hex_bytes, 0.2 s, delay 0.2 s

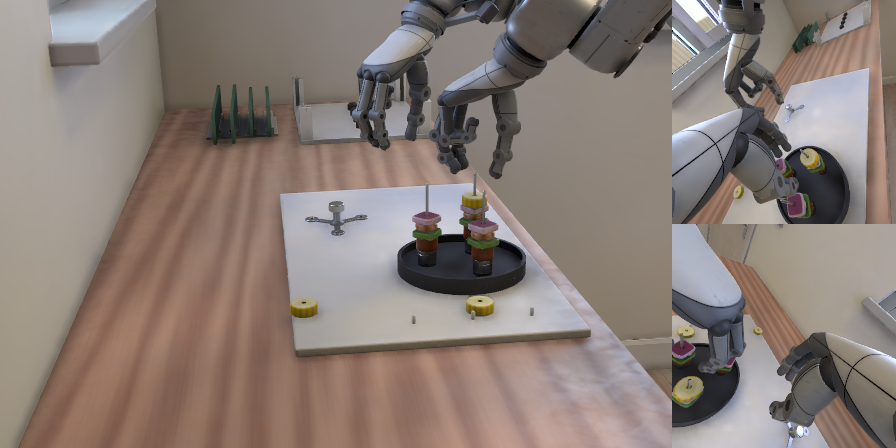R 74 298 1250, 0 100 0, -81 0 -59, 40, tips 14 23 134, 25 78 135, 7 79 135, -11 43 71. L 172 317 1153, 0 100 0, 77 0 -63, 39, tips 14 -23 134, 26 -78 135, 6 -78 135, -11 -44 69. Base. Camera 473, -1 32 95, 100 3 0

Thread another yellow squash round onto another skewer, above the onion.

8D4A168F680A7EE78D9ED80080080080080080080080080080080080065B90995C80C80379E9FB800800800800800800800800800800800800800800800
